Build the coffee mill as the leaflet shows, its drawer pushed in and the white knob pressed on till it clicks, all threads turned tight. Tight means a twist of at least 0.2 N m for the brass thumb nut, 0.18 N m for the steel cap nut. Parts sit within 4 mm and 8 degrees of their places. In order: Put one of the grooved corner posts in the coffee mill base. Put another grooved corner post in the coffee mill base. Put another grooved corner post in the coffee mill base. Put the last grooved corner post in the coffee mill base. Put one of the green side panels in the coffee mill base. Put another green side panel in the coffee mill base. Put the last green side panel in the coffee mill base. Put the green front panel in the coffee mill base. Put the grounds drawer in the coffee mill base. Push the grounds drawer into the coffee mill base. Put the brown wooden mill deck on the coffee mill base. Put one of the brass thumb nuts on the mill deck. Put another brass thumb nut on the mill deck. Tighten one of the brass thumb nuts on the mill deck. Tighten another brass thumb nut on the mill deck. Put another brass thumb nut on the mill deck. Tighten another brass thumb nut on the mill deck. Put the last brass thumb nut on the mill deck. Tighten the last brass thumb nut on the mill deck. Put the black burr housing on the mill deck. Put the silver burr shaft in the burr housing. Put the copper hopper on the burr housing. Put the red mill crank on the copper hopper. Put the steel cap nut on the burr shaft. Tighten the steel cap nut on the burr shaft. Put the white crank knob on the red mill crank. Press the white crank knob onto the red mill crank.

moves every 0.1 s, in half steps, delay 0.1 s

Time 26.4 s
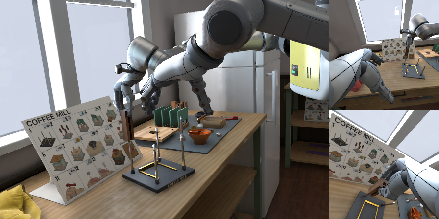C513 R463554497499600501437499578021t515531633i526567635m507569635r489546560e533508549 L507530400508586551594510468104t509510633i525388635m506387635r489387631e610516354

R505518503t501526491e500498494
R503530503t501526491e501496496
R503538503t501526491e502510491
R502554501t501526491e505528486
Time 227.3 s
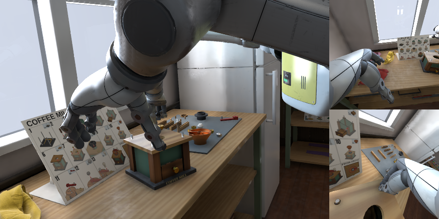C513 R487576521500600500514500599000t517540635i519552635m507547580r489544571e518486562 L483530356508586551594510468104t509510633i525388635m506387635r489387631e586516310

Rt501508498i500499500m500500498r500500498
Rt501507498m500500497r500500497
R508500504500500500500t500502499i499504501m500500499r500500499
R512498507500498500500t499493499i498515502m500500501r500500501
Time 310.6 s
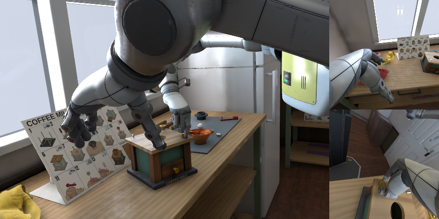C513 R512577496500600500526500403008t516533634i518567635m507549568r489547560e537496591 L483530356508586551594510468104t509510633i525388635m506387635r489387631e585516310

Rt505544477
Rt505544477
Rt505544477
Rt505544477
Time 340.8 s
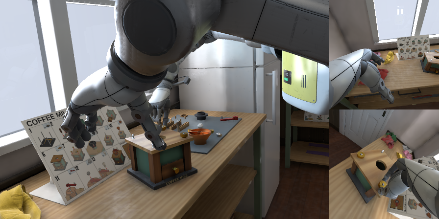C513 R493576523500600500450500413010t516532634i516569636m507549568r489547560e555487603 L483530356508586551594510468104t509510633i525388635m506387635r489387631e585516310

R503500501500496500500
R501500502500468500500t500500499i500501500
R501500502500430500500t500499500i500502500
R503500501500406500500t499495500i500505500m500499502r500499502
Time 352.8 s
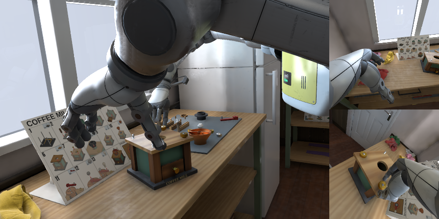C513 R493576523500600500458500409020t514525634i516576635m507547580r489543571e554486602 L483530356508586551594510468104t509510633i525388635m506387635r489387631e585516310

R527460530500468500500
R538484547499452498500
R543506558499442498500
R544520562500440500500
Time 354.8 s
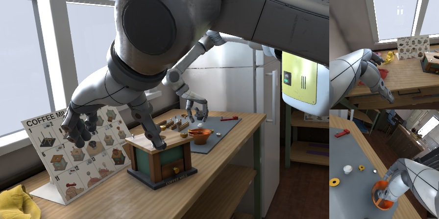C513 R535589579499600499600501501020t514525634i516576635m507547580r489544571e568491610 L483530356508586551594510468104t509510633i525388635m506387635r489387631e585516310

R544530559503440501500
R546530558503438501500e521490506
R546530558502438499500
R542526552502446499500
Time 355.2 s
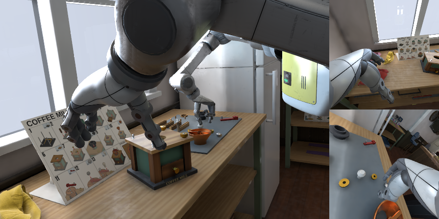C513 R544595592500600499589501545020t514525634i516576635m507547580r489544571e574489612 L483530356508586551594510468104t509510633i525388635m506387635r489387631e585516310

R534522540500458500500
R522514526501472502500
R511506512
hold
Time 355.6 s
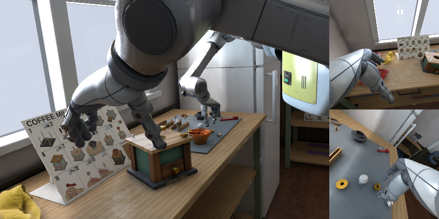C513 R551600600500600499571501571020t514525634i516576635m507547580r489544571e580487613 L483530356508586551594510468104t509510633i525388635m506387635r489387631e585516310

hold
hold
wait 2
R504498499
hold
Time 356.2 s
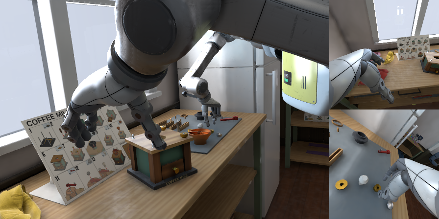C513 R551600601500600500570500571020t514525634i516576635m507547580r489544571e580487613 L483530356508586551594510468104t509510633i525388635m506387635r489387631e585516310

hold
hold
R502508499
R502520499
R502530499
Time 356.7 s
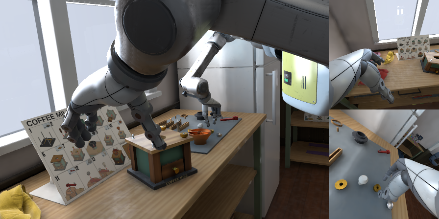C513 R551600601500600500570500571020t514525634i516576635m507547580r489544571e580488613 L483530356508586551594510468104t509510633i525388635m506387635r489387631e585516310

R502534499500498500500
R502530499
R502522499
R503512501500500500500
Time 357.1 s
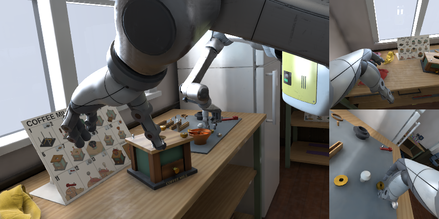C513 R552607600500600500569500572020t514525634i516576635m507547580r489544571e576492613 L483530356508586550594510468104t509510633i525388635m506387635r489387631e585516310

hold
hold
R500498500
Ri500499500
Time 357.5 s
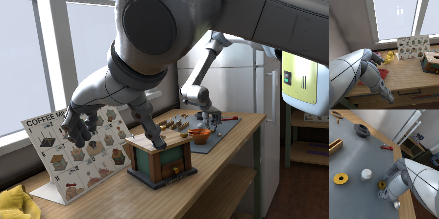C513 R552609600500600500569500572020t514525634i516576635m507547580r489544571e575493613 L483530356508586550594510468104t509510633i525388635m506387635r489387631e585516310

Rt501503500i500496500
hold
Ri500496500
Rt500502501i500496500
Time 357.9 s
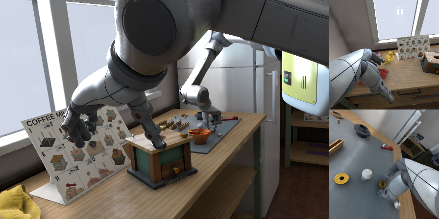C513 R551609600500600500569500572016t515528634i516573635m507547580r489544571e575493613 L483530356508586550594510468104t509510633i525388635m506387635r489387631e585516310

Rt500502501i500496500
Rt500503500i500495500
Rt501505500i500495500
Rt500501500i500499500
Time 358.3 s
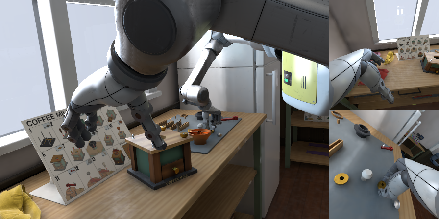C513 R551609600500600500569500572012t515529634i516569636m507547580r489544571e575493613 L483530356508586550594510468104t509510633i525388635m506387635r489387631e585516310

Rt501506498i501495498r500500499
Rt501511497i502490497m500500497r500500497
Rt501514496i502487496
R502494499t501513497m500500496r500500497
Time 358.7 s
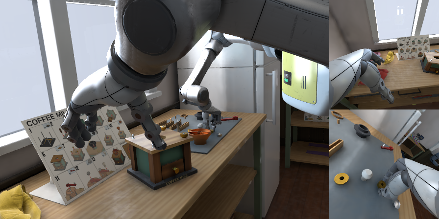C513 R551609600500600500569500572010t515531634i517568635m507547578r489544569e575493613 L483530356508586551594510468104t509510633i525388635m506387635r489387631e585516310

R499474496500498500500t501513497m500500497r500500497
R495450489500494500500t500508498i501492498m500500497r500500497
R478436467500480500500t500505499i500495499m500500497r500500497
R462432443500464500500t500506499i501494499m500500497r500501497
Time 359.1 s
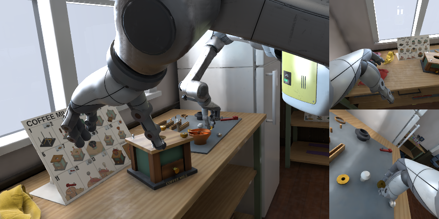C513 R550602599500600500567500574010t515532634i517568635m507547574r489544565e577490613 L483530356508586550594510468104t509510633i525388635m506387635r489387631e585516310

R450438425500454500500t500508498i501492497m500500497r500501497e461484485
R446448418500448500500t501510498i502490497m500500497
R442458414500446500500t501511497i502489497m500500497r500501498
R444464410500446500500t501513497i502489497m500501498
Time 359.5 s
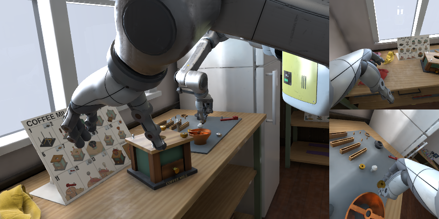C513 R539590583500600500537500593010t515531634i517567635m507547570r489545562e571486610 L483530356508586550594510468104t509510633i525388635m506387635r489387631e585516310

R444468410500444500500t501514496i502487496m500501498r500501499
R444468410500444500500t501514496r500501499
R446468409498444501500t501514496i502486495e430496456
R446470409498444501500t501514496e430488453
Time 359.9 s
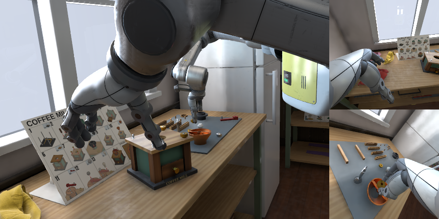C513 R527583563501600500496500600009t516532634i517567635m507548568r489546561e556487604 L483530356508586550594510468104t509510633i525388635m506387635r489387631e585516310

R449468409498446501500t501514497
R449468409498446501500t501514496
R451468408498444501500t501514496i501486496
R452468407498444501500t501513497i501488497
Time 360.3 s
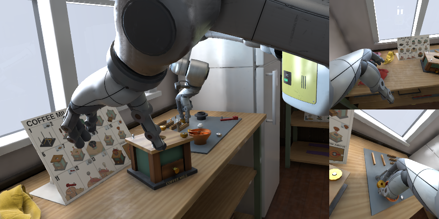C513 R515576543500600500456500590009t515532634i517567635m507548568r489546560e542484593 L483530356508586551594510468104t509510633i525388635m506387635r489387631e585516310

R454468406498444501500t501514496i502487496
R454470406498444501500t501514496i502486496
R455474407498444501500t501514496e465478451
R456480405498444501500t501514496e466480448
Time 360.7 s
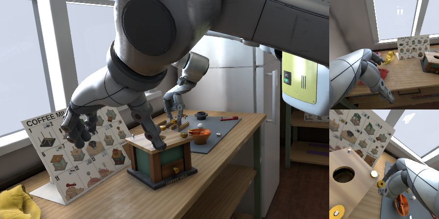C513 R505570522500600501423500564009t516532634i516567635m507548568r489546560e532481583 L483530356508586551594510468104t509510633i525388635m506387635r489387631e585516310

R456486402498444501500t501514496
R458490401497442499500t501514496
R458492401497442499500t501514496
R458492401496442501500t501514496
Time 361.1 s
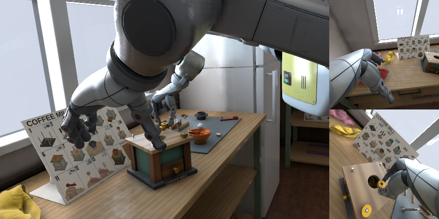C513 R495567500501600501403500526009t516532634i516567635m507548568r489546560e525478572 L483530356508586551594510468104t509510633i525388635m506387635r489387631e585516310

R459494402496442501500t501514496
R462498407497446502500t501514496
R475514437497464502500t501514496
R487526470497482499500t501514496e486520478
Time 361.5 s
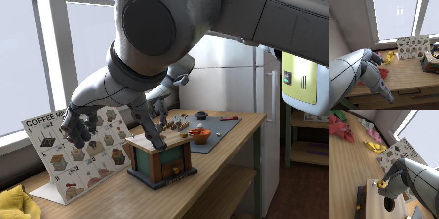C513 R486567479500600501401500486009t516532634i516567635m507548568r489546560e519478563 L483530356508586551594510468104t509510633i525388635m506387635r489387631e585516310

R496522493497494499500t501514496e493514493
Rt500514496e498506501
Rt500511497i502488496
Rt500507498i502492497
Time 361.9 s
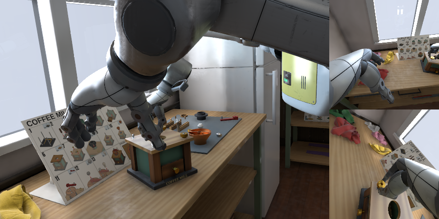C513 R485571477500600500402501481009t516532634i516567635m507548568r489546560e518480560 L483530356508586551594510468104t509510633i525388635m506387635r489387631e586516310

Rt500505499i501493498m500500501r500500501
Rt500506499
Rt500507499i501494499m500500502
R502498503t500507498r500499501
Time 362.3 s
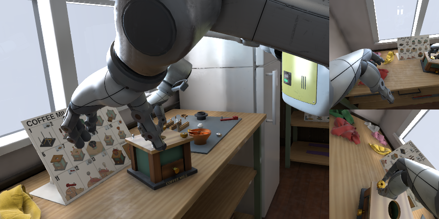C513 R485570477500600500402500481011t515531634i517567635m507548568r489546561e518481560 L483530356508586551594510468104t509510633i525388635m506387635r489387631e585516310

R502498503t500507498
Rt500506498
Rt500506499
Rt500506499
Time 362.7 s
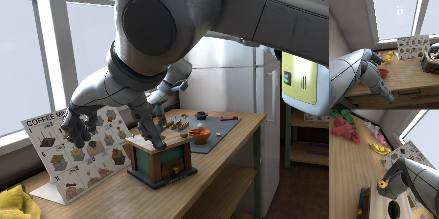C513 R485570477500600500402500481010t515531634i517568636m507548570r489545562e518481560 L483530356508586551594510468104t509510633i525388635m506387635r489387631e585516310

R502500506497500502500t500506499
R501502512491500504500t500507498
R501502512491500504500
R503504508
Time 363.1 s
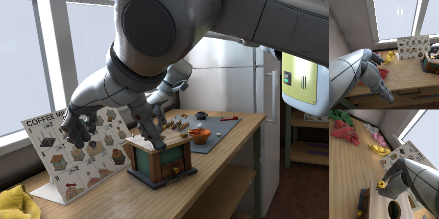C513 R485571478499600496402498481010t515531634i517568636m507548570r489545562e519481563 L483530356508586551594510468104t509510633i525388635m506387635r489387631e585516310

hold
hold
hold
hold
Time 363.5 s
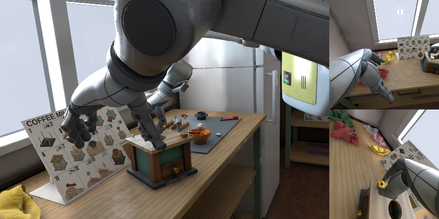C513 R485572478498600495402497482010t515532634i517568636m507548570r489545562e519482564 L483530356508586551594510468104t509510633i525388635m506387635r489387631e585516310

hold
hold
hold
R504500502499500503500
R504502502
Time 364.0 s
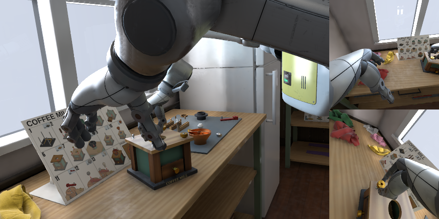C513 R485571479498600495402497482010t515532634i517568636m507548570r489545562e519482564 L483530356508586551594510468104t509510633i525388635m506387635r489387631e585516310

R504504502
R504506502
R502508503
R501510502
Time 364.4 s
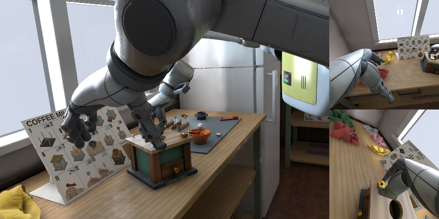C513 R485573479497600495402496481010t515532634i517568636m507548570r489545562e519483564 L483530356508586551594510468104t509510633i525388635m506387635r489387631e585516310

R501508502
R502508503
R502508503
R503508501
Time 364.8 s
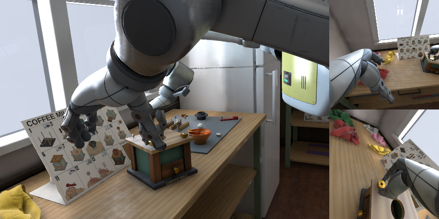C513 R485575479497600495402496482010t516532634i517568636m507548570r489545562e519485564 L483530356508586551594510468104t509510633i525388635m506387635r489387631e585516310

hold
Ri500492498
R503498501t501508498i501490497
Rt501508498m500500499r500501499
Rt501509498
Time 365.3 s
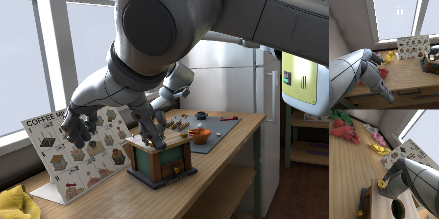C513 R485576479497600495402496482009t516532634i517567635m507548570r489546562e518486563 L483530356508586551594510468104t509510633i525388635m506387635r489387631e585516310

Rt500509498m499500498r500501499
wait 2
Rt500505499i500495499
Rt500501500i500499500m501500501
Rt500499500i500501500
hold
Rt500499500i500500499
Rt500499500i500501500
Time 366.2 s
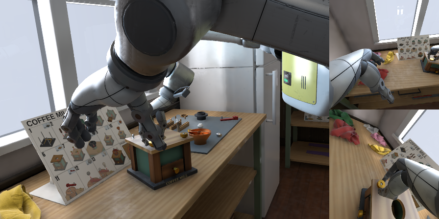C513 R485576478497600495402496481012t515530634i516569635m508548569r489547561e518485563 L483530356508586551594510468104t509510633i525388635m506387635r489387631e586516310

Rt499495500i500504500
Rt499493500i500509500m499500502r500498505
Rt499495500i500507500m499499508r500499506
Rt500499500i500503500m499498508r500499506
Rm500499508r500499505
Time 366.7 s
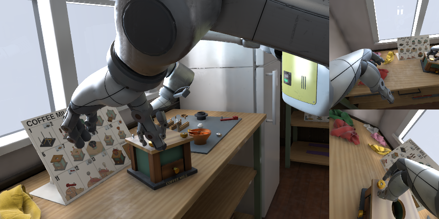C513 R485576478497600495402496481021t514524634i516577635m507547574r489545566e518486563 L483530356508586551594510468104t509510633i525388635m506387635r489387631e585516310

Rm500499503r500498504
Rm500500502r500499503
Rm500501502
hold
Rm500501501
hold
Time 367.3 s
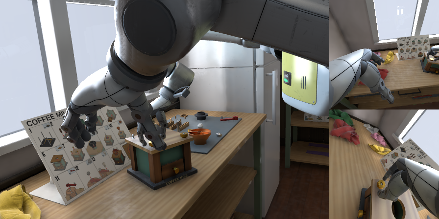C513 R485576479497600495402496482020t514525634i517577635m507547580r489544571e518486563 L483530356508586551594510468104t509510633i525388635m506387635r489387631e585516310

hold
R502500496506500498500t500501500i500499500
R506500491509500496500t500506499i500495499m500500499r500500499
R504498492507500496500t500501500i500499500m500500501r500500501
Rm500500501
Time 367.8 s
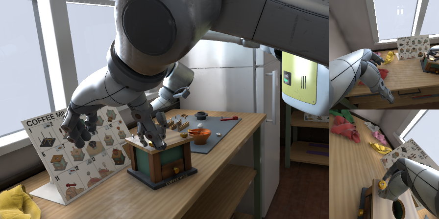C513 R486576477499600499402499481016t515528634i517574635m507547580r489544571e517485560 L483530356508586551594510468104t509510633i525388635m506387635r489387631e585516310

Rr500500501
hold
hold
hold
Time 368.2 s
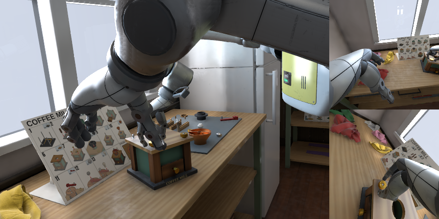C513 R486576477500600500402500481018t515527634i517576635m507547581r489544572e517484560 L483530356508586551594510468104t509510633i525388635m506387635r489387631e585516310

R503500501t501503500i500497500
Rt501505500i500495500
hold
Rt501504500i500495500
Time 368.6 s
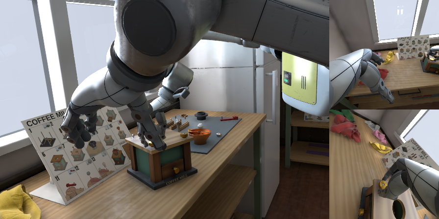C513 R486576477500600500402500481013t515530634i517572636m507547581r489544572e517485560 L483530356508586551594510468104t509510633i525388635m506387635r489387631e585516310

Rt500499500i500495500
Rt500504499i500495499m500500499r500500499
Rt501510497i501491497m500500497r500500497
Rt501515496i502487495m500500496r500500497
R504498502500526500500t501514496r500500497
R502498503500572500500t501514496i502486496m500500497r500500497
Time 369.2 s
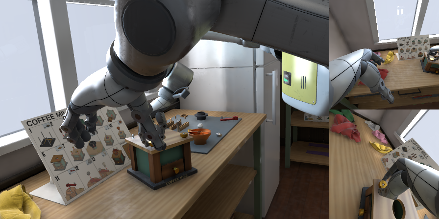C513 R486576477500600500401500484010t515532634i517570635m507547577r489544569e517485560 L483530356508586551594510468104t509510633i525388635m506387635r489387631e585516310

R502498503500604500500t501513497m500500497r500500497
R503498501501616502500t501513497m500500497r500500497
R503496501501618502500t501514497i501488497m500500497r500501497
R504498502502618499500t501514496m500500497r500501497e480508405
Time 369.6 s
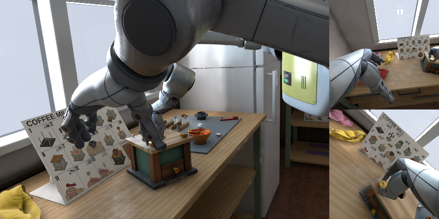C513 R486576477500600499417500555010t515532634i517569635m507547574r489544565e511490546 L483530356508586551594510468104t509510633i525388635m506387635r489387631e585516310

R504498502502618499500t501514496m500500497r500501497e487480401
R501496502503618501500t501514496m500500497r500501497e493474411
R501496502501618502500t501514496m500500497e497486430
R501496502500618500500t501514496m500501498r500501499e497508456
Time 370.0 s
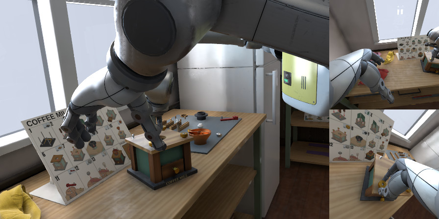C513 R486576477500600500489500599009t516532634i516568635m507547570r489545561e508489527 L483530356508586551594510468104t509510633i525388635m506387635r489387631e585516310

R501496504500618500500t501514496r500501499
R501496504498616501500t501514496m500501499
R501498504498616501500t501514496
R501498504497618499500t500514496
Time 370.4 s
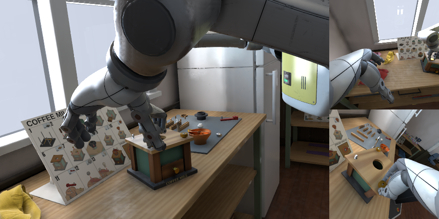C513 R486576477499600500569500573010t516532634i516568635m507548568r489546560e507494524 L483530356508586551594510468104t509510633i525388635m506387635r489387631e586516310

R501496504497618499500t500514496
R502498506497618499500t500514496i502488496
R503498505497616499500t500514496e514522587
R503498505498616501500t500514496
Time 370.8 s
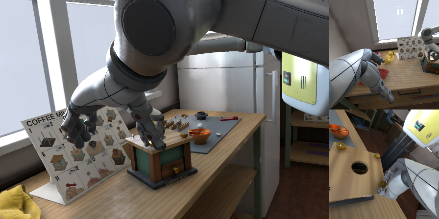C513 R486576477499600501600501494010t516532634i516568635m507548568r489546560e508503537 L483530356508586551594510468104t509510633i525388635m506387635r489387631e586516310

R503496505498618501500t500514496
R503496505496620501500t500514496
R502498506496618501500t500514496
R503498505497618502500t500514496
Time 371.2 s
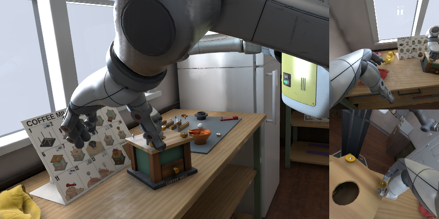C513 R485576477500600501560501420010t516532634i516569635m507548568r489546560e515503558 L483530356508586551594510468104t509510633i525388635m506387635r489387631e585517310

R503496505497614502500t500513496
R503496505497602502500t500512496
R502498503497590502500t499512496e510406501
R504496502497556502500t499511497i502486496
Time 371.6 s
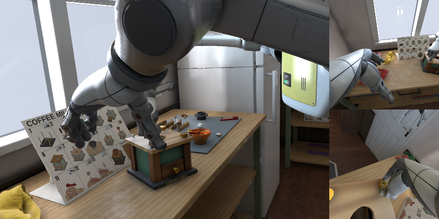C513 R485576478500600501484501401009t516533633i516570635m507548568r489546560e522493572 L483530356508586551594510468104t509510633i525388635m506387635r489387631e585517310

Rt499512497
Rt499512497
Rt499513496
Rt500509497i502490497
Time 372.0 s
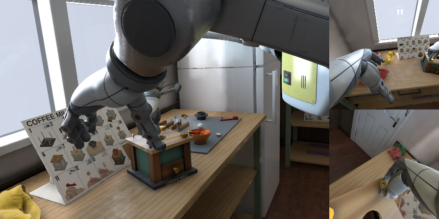C513 R486576477500600500468500405009t516533634i516569635m507548568r489546560e522483570 L483530356508586551594510468104t509510633i525388635m506387635r489387631e585516310

R506498501t500503499i501496499
R504498499500496500500t500499500i500499500
R504498499500488500500t500499500i499500500
R504498499500474500500t500499500i500501500
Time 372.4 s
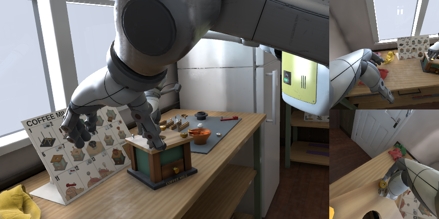C513 R486576477500600500471500404012t515531634i516570635m507548568r489546560e522484570 L483530356508586551594510468104t509510633i525388635m506387635r489387631e586516310

R503500501500438500500
R501500502500406500500t499498500i500503500
R501500502500390500500t500497500
R502498499500386500500
